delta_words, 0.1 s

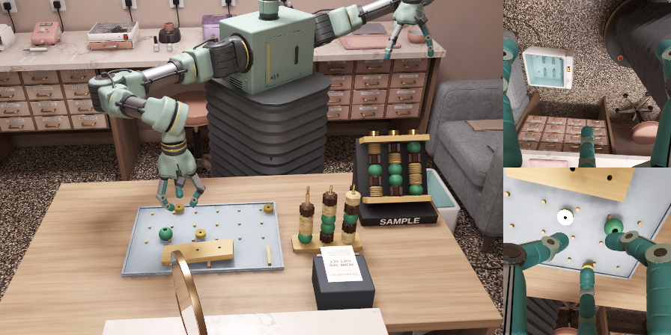R -193 723 967, 0 100 0, -96 0 27, 45, tips 0 -31 147, 27 15 146, -26 15 147. L 475 519 1476, 0 100 0, -78 0 -62, 142, tips 0 82 147, 71 -41 147, -71 -41 147. Base. Camera 859, -1 54 84, 100 2 0

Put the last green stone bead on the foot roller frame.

R left 42 down 37 away 3 tipaway 0 close 1i500500500m500500500 L right 0 B500500500
